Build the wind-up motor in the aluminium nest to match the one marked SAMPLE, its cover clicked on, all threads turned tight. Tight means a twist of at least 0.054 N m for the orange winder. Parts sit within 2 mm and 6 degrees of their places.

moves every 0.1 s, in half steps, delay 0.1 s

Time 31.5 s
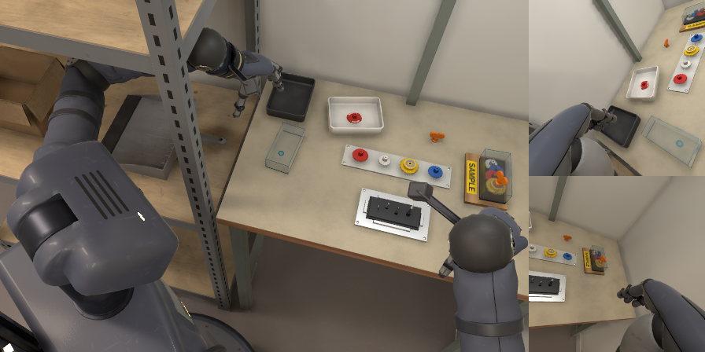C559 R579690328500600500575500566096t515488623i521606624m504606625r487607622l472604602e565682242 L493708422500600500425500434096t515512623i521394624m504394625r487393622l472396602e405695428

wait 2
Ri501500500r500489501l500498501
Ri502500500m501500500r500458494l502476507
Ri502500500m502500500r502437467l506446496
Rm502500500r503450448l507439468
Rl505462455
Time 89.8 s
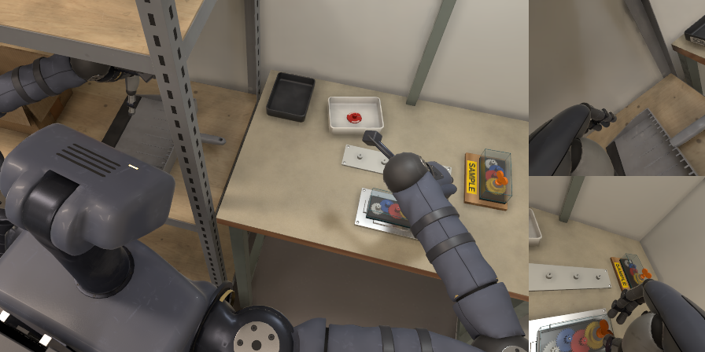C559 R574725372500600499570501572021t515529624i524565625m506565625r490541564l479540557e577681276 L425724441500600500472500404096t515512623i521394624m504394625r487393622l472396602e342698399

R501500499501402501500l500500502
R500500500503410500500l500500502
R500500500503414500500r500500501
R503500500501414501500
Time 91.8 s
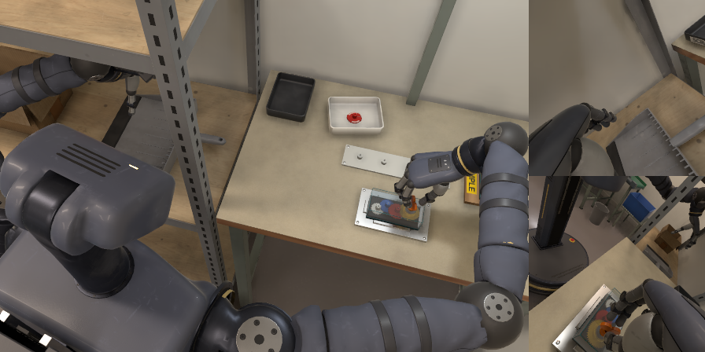C559 R575729371500600500400500509010t515533624i524558626m506559625r490540566l479539559e578684299 L425724441500600500472500404096t515512623i521394624m504394625r487393622l472396602e342698399

R500508500500526500500t500504500i500494500m500495500
R500504500500554500500t500504500i500494500m500501500
R501502499501582499500e503496419
R501502499501602499500t500501500i499498499m500498499
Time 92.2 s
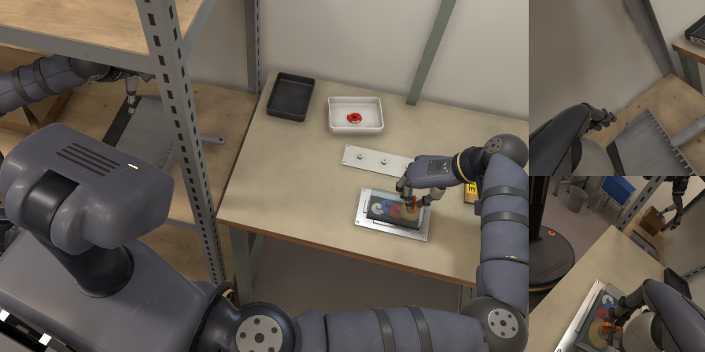C559 R575730372501600499411501545004t515537624i525552626m506559626r490540566l479539559e578684289 L425724441500600500472500404096t515512623i521394624m504394625r487393622l472396602e342698399

R500500497501606501500t501504498i498497498m500493498r500500499l500500499
R500500500501602501500t502509497i498495498m500490497r500500497l500500497
R500502500501596501500t502513496i499496498l501500497
R501502499501588499500t502514495r500500497
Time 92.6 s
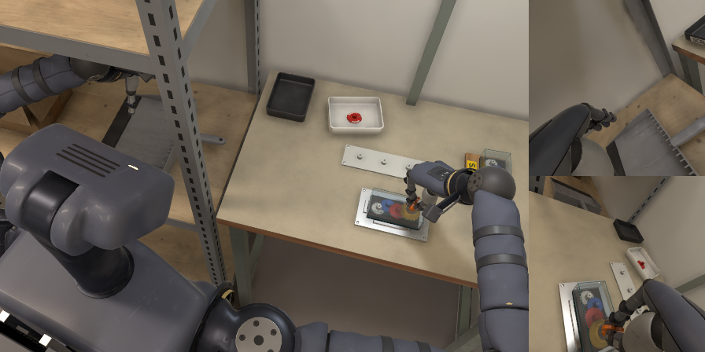C559 R574730372500600500466500594001t514536624i523550625m507555625r490540564l479539557e577684272 L425724441500600500473500404096t515512623i521394624m504394625r487393622l472396602e342698399

R501502499501584499500m499494497r500500497l501501498
R500502500500584500500l500500498
R500502500500582500500t503512496r500500497l500500498
R500502500500586500500r500500497l500500498e503492517
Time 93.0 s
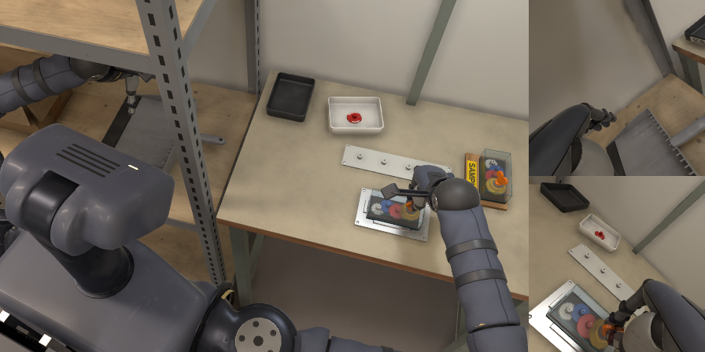C559 R575731372500600499520500598001t514537624i523550625m506555625r490540561l479540555e576684268 L425724441500600500472500404096t515512623i521394624m504394625r488393622l472396602e342698399

R500502500500592500500
R499502499500598500500i499498498r500501497l500501498
R497502500500604500500e510488582
R499502501500608500500
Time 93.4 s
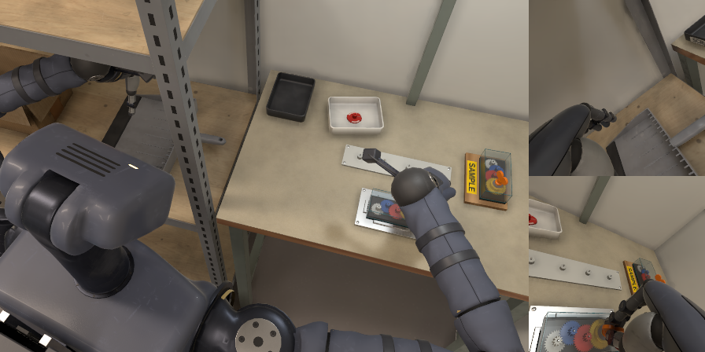C559 R575731372500600501584500554001t514537624i523550625m506555625r491541557l479541552e578682280 L425724441500600500472500404096t515512623i521394624m504394625r488393622l472396602e342698399

R499502501497612500500t503513495r499501499l500501499e499482613
R497500500497598500500
R497500500497556500500
R496500499
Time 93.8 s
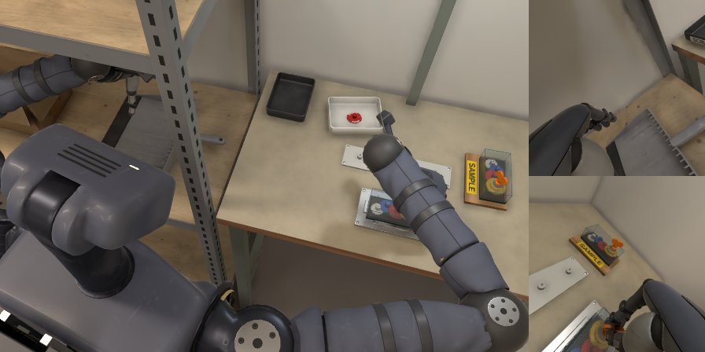C559 R575731372501600501600499492001t514537624i523550625m506555625r490542556l478542551e578680298 L425724442500600500472500404096t515512623i521394624m504394625r487393622l472396602e342698399

R496500499
R497500500499500501500
R496500501499504501500
R496500501499518501500
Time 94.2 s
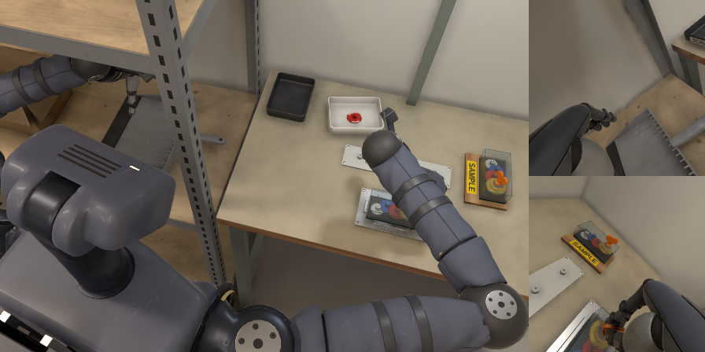C559 R575730372500600500599500489001t514537624i523550625m506555625r490542556l478542551e578680299 L425724441500600500472500404096t515512623i521394624m504394625r487393622l472396602e342698399

R497502500499528501500e496490524
R497502500500534500500e493482530
R497500500500530500500e492478528
R496500501499518501500
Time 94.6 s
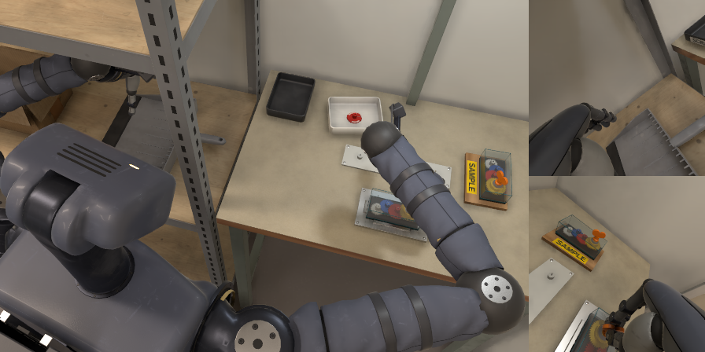C559 R575731372501600501595499470001t514537624i523550626m506556625r490542556l478542551e577678303 L425724441500600500472500404096t515512623i521394624m504394625r487393622l472396602e342698399

hold
hold
R497500500500496500500t502511497i500498499m500495498r500501499
R497500500500490500500t501505499i500499500m500498499r500501500e500490494
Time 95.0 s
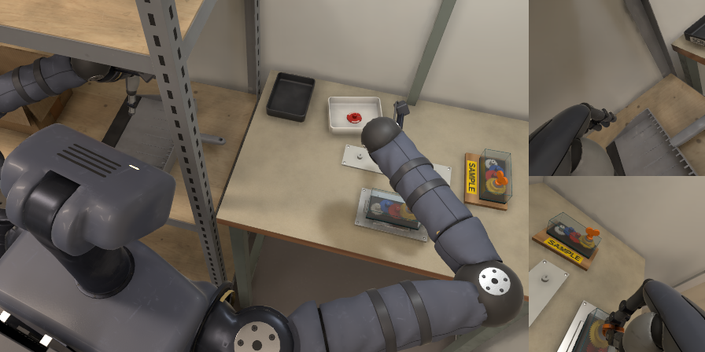C559 R575730372501600500594499466001t514537624i523550626m506555625r490542556l478542551e576677305 L425724441500600500472500404096t515512623i521394624m504394625r487393622l472396602e342698399

R497498500499488501500t500499500i500501500m500501500r500499500e500484492
R497496500500484503500t500498500i500501501m500502500r500499500
R497482500499476501500t500497500i500503501m500503500
R499468499500464500500t500496500i500506501m500504500e502482469
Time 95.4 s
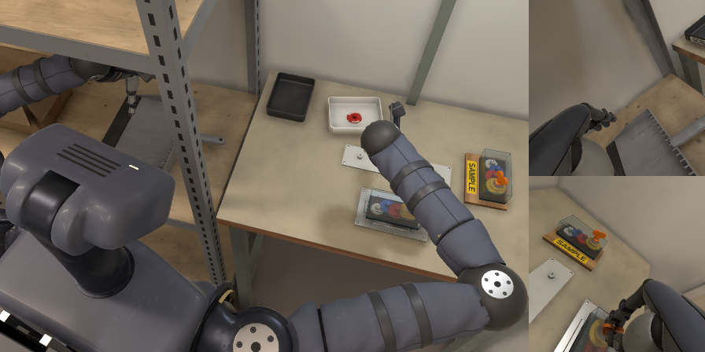C559 R574729372500600500598500478006t514535624i523553627m506558625r490541556l478542551e576674302 L425724441500600500472500404096t515512623i521394624m504394625r488393622l472396602e342698399

R500474497500436500500t500492500i499513500m500508500r500500503l500499501
R499490499501408501500t500495500i499512498m500506500r500499503l501498505
R500500497501396501500i500509498r500499507l500499504
R501500499500394500500t501500500i501503499l500499503
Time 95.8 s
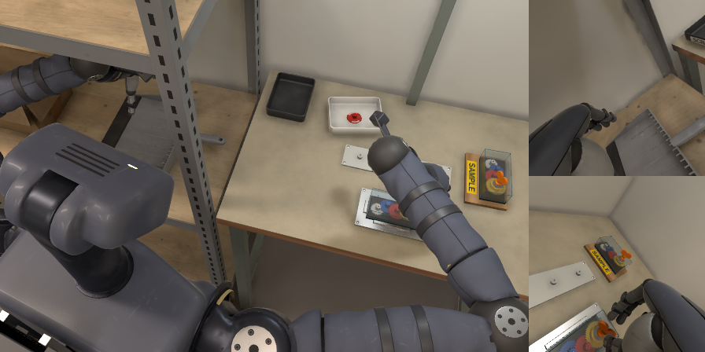C559 R574726372500600500596500529021t514529624i522564626m506565625r490541559l478540554e578674291 L425724441500600500472500404096t515512623i521394624m504394625r487393622l472396602e342698399

R500500500500396500500r500499503l500500502
R500500500501398501500r500500502
R501498499503404500500r500500502l500500502
R504498499503412500500
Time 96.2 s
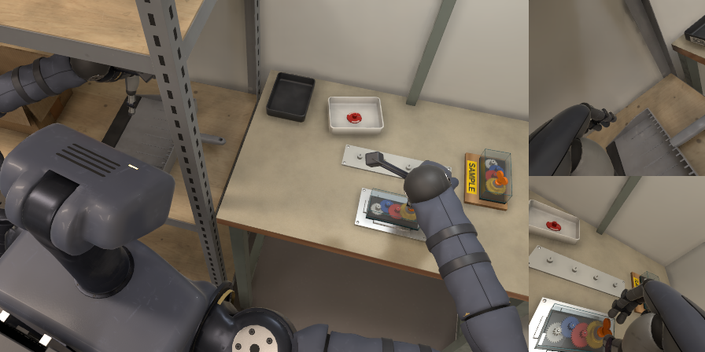C559 R574726372500600499549501587021t515529624i523565626m506565625r490540564l478540557e577680272 L425724441500600500472500404096t515512623i521394624m504394625r487393622l472396602e342698399

R503500500501416501500r500500502l500500502
R500502500501416501500l501500501
R500500500501414501500l501500501
R503500500500410500500e506490537
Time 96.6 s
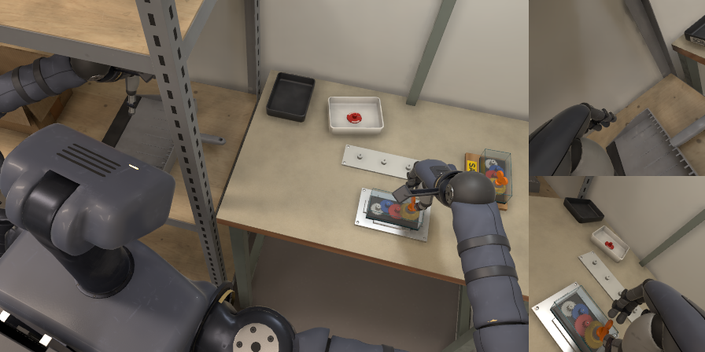C559 R574726371500600500479501598021t515529624i523565626m506565625r490540566l479540559e576682270 L425724441500600500472500404096t515512623i521394624m504394625r487393622l472396602e342698399

R503500500500406500500l500499501
R501498501500402500500
R500500500500396500500
R500500500500394500500e502490596
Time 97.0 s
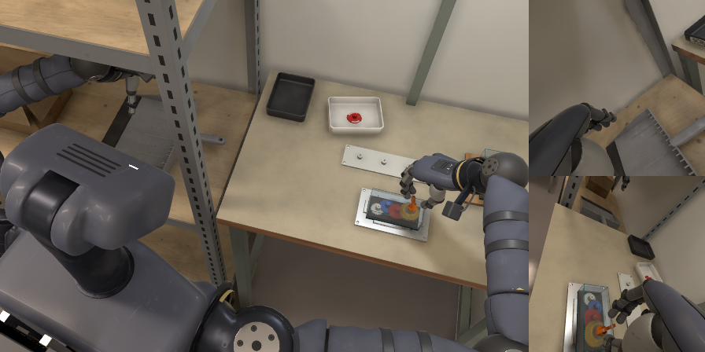C559 R575725371501600500426501567021t515529624i523565626m506565625r490540566l478539560e578680279 L425724441500600500472500404096t515512623i521394624m504394625r487393622l472396602e342698399

R500502500500394500500
R499500501500424500500
R499500501497468500500
hold
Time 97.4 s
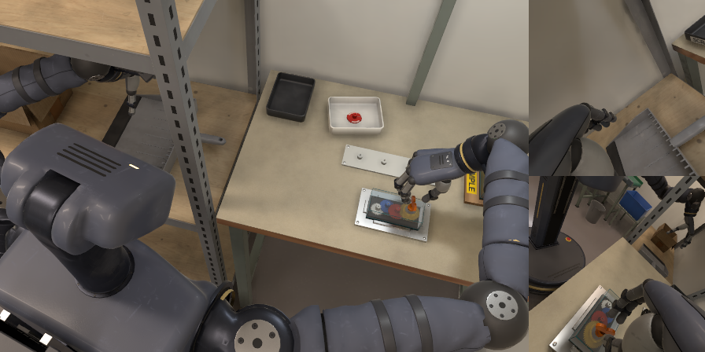C559 R575725372500600500400500509021t515529624i523565626m506565625r490540566l478539560e577679299 L425724442500600500472500404096t515512623i521394624m504394625r487393622l472396602e342698399

hold
R500514497500500500500i500498500m500499500
R499526499t500504501i500494500m500495500
R500524497
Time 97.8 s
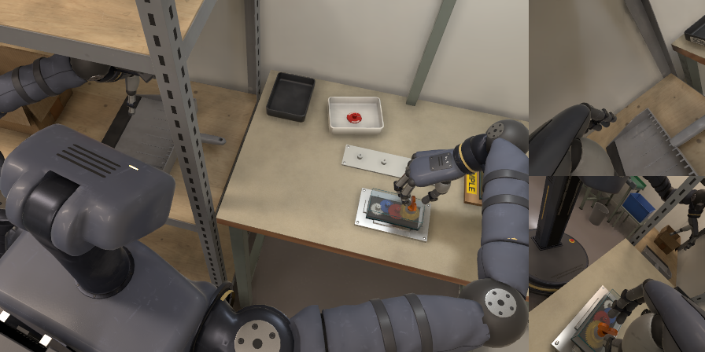C559 R575728371500600500400500509019t515529624i523563626m506563625r490540566l478539560e578680298 L425724441500600500472500404096t515512623i521394624m504394625r487393622l472396602e342698399

R501516499500504500500t500504500i500494500m500495500
R500508500500524500500t500506500i500494500m500495500
R500504500500552500500t500506500i500494500m500495500
R499502499500580500500i500494500m500495500e504498424
